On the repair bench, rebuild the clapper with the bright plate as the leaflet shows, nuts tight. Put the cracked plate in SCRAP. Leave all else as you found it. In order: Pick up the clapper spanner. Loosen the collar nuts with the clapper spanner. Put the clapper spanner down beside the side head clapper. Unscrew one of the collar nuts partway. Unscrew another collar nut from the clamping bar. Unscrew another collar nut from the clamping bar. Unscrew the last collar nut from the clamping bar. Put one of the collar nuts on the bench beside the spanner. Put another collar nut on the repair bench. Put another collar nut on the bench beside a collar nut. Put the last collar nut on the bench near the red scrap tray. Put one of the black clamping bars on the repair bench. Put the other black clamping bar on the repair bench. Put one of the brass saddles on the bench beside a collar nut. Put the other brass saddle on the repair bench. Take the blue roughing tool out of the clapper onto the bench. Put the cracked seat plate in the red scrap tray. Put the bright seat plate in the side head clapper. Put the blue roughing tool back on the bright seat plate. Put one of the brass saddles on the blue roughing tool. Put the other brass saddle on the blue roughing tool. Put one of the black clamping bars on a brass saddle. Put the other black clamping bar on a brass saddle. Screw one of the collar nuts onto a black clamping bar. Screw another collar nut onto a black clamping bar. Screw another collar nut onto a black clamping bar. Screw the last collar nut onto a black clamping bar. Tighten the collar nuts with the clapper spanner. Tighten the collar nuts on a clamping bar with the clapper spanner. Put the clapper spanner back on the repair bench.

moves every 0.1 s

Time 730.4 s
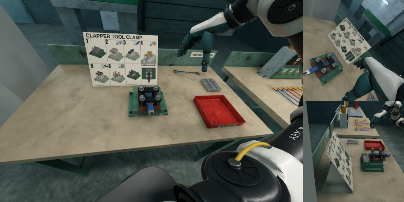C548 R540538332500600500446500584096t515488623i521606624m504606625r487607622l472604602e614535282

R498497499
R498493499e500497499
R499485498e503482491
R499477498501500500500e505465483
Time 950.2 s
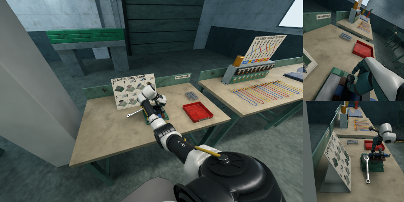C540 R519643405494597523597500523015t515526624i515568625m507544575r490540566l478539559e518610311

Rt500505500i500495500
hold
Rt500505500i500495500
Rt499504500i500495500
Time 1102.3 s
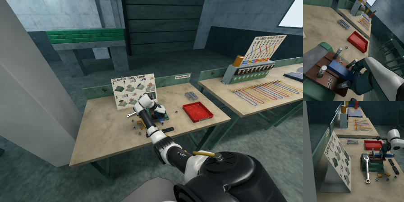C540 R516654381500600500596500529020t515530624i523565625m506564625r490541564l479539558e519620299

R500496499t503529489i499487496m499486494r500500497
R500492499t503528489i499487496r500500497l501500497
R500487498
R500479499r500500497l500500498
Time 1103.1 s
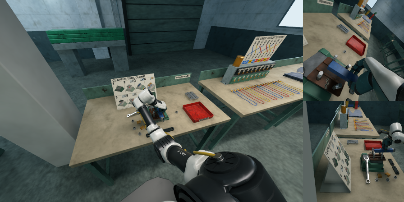C540 R517640381499600504595500532019t515530624i524565625m506565625r490541558l479540552e519620299

R515471500506495501500
R526478501506496500500r500501499l500501499
R534479503506496500500
R538481504505497500500
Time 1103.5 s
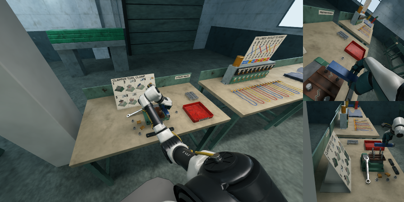C540 R527633383498599511593498538019t515530624i524565625m506565625r490542557l478541551e527621300

R540483504504498500500r500501499l500501499
R539491504500500500500
R535504504496503500500
R531518505493505499500
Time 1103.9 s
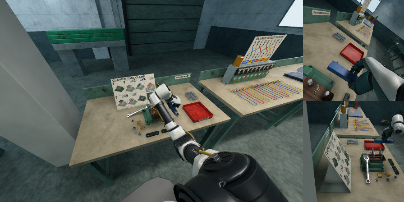C540 R541633385498600509593499537019t515530624i524565625m506565625r490543556l478542550e542620302

R526529504492506498500
R522536503493506498500
R520538502496504499500
R518539501
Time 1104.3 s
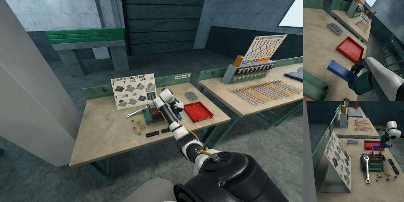C540 R551649386500600501595500531019t515530624i524565625m506565625r490543556l478542550e546619302

R516540500500500500500
R513540500
R509538500
R506532500
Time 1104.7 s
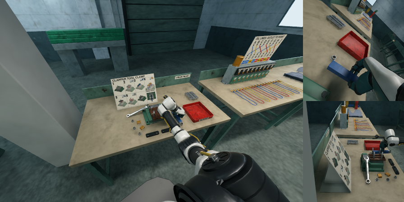C540 R555666387500600500595500531019t515530624i524565625m506565625r490543556l478542550e548621300

R502526499
R500516499
R499508498
R500501498
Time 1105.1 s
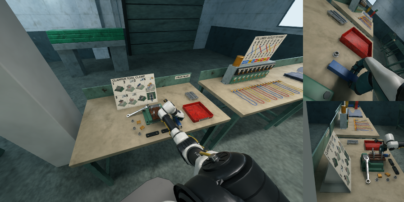C540 R556673387500600501595500531019t515530624i524565625m506565625r490543556l478542550e546622299

hold
R500497498
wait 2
R500499499t501515496i499493498m500493497
Rt500501500i500500501m500499500
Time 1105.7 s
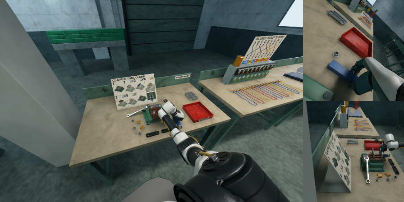C540 R556674388500600501595500531020t515530624i523565625m506565625r490543556l478542550e546622299

Rt500498500i500502500m500502500
Rt500497500i500504500m500504500
Rt500491500i500510500m500509500r500499502l500499501
Rt500490500i500508500r500497503l501498505
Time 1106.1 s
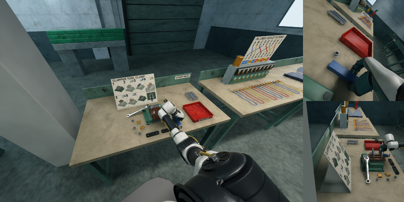C540 R556674388500600501595500531034t515523624i524572625m506572625r490542557l478541551e546622299

Rt500493500i500504500r500498506l500499504
R499498498t500498500r500499504l501498504
R499494498r500500503l501499504
R499487498r500500502l501499504
